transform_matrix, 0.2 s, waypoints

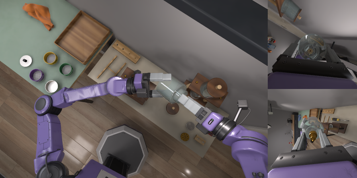R 539 -55 1280, 30 81 -51, 22 -58 -78, 44. L 568 15 1232, 41 -88 23, 37 39 84, 83. Base. Camera 428 89 1794, 13 6 -99, 45 -89 0
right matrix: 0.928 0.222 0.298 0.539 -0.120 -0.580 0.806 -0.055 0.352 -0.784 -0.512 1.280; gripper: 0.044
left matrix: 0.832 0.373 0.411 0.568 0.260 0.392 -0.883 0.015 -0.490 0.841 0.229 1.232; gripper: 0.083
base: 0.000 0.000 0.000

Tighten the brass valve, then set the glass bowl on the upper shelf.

right matrix: 0.929 0.219 0.297 0.538 -0.121 -0.578 0.807 -0.055 0.349 -0.786 -0.511 1.280
left matrix: 0.833 0.372 0.410 0.568 0.257 0.395 -0.882 0.015 -0.490 0.840 0.233 1.233; gripper: 0.073
